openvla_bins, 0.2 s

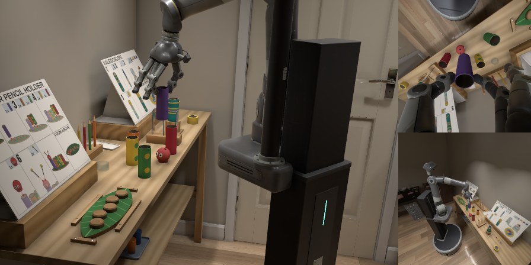R -128 -157 1595, -17 90 41, -72 17 -67, 38, tips 0 -32 175, 30 95 176, 0 29 177, -30 95 177. Base. Camera 612, 4 -95 -29

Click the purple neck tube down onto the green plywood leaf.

120 141 97 128 119 125 38 128 128 128 128 128 128 128 128 128 128 128 128 128 128 128
